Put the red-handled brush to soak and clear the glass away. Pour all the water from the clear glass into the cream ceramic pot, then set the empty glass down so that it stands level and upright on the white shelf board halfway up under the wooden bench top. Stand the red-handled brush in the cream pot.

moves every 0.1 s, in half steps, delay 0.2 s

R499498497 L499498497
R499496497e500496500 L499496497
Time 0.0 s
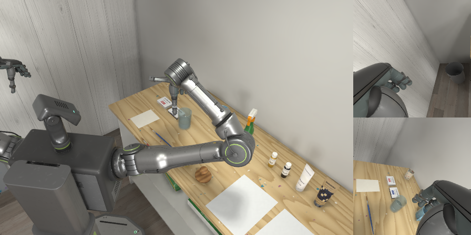C542 R502687476500600500513500599114t518487647i525624648m505625649r485625645l467623622e554680404 L305706536500600500487500401114t518513647i525376648m505376649r485375645l467377622e252651439

R499488497e501490503 L499488497e502488501
R499474497e502478504 L499474497e500476500
R499460497e501462503 L498460499e500462500
R499446497e487438477 L498446499e503450499
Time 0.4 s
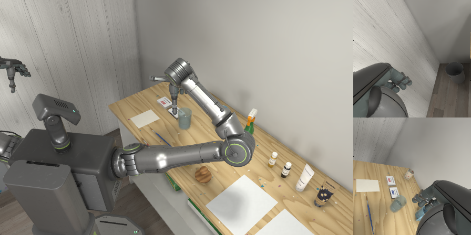C542 R502686476500600500513500599114t518487647i525624648m505625649r485625645l467623622e554678404 L305705536500600500487500401114t518513647i525376648m505376649r485375645l467377622e252650439

R498436496e470416448 L499436497e507440497
R498434496e469414450 L498434496e508438496
R498438496e480428472 L498438496e506442499
R498442499e492440490 L499444497e503444499
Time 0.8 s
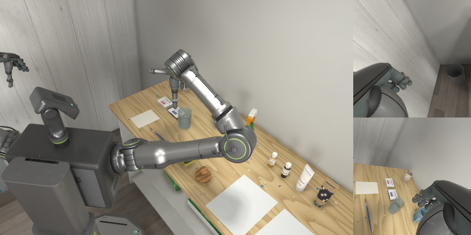C542 R502676476500600500513500599114t518487647i525624648m505625649r485625645l467623622e550666397 L305695536500600500487500401114t518513647i525376648m505376649r485375645l467377622e253640438

R499448502e504450505 L500450500e499448502
R500448500e504450505 L500448500e499448502
R499446497e500446500 L499446497e500448500
R498446496e500448500 L498446496e500448500
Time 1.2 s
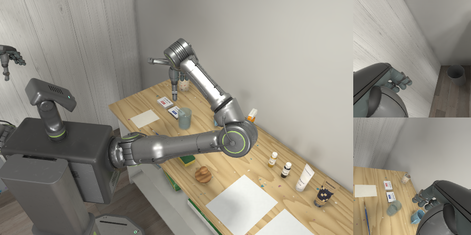C542 R502667476500600500513500599114t518487647i525624648m505625649r485625645l467623622e550657397 L305686536500600500487500401114t518513647i525376648m505376649r485375645l467377622e253631438

R498444496e498446499 L499446494e500446500
R498444496e501446503 L499446497e500446500
R499446497e504448505 L499446497e499444502
R499444497e502446501 L498444499e502444501
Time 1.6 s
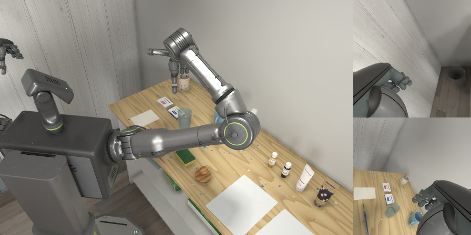C542 R502658476500600500513500599114t518487647i525624648m505625649r485625645l467623622e550648396 L305677535500600500487500401114t518513647i525376648m505376649r485375645l467377622e253623438

R499444497e500446500 L499444497e500444500
R499446497e502448504 L499444497e500446500
R499446497e502446501 L499446497e500446500
R499448497e504450505 L499448497e499446502
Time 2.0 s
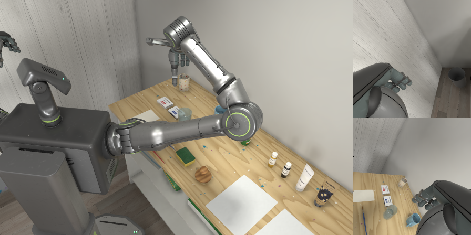C542 R502649476500600500513500599114t518487647i525624648m505625649r485625645l467623622e550639397 L305668536500600500487500401114t518513647i525376648m505376649r485375645l467377622e253613438

R499452497e515462524 L499454497e495450504
R499464497e534486557 L499464497e491458506
R498478499e528496548 L499478497e494474506
hold
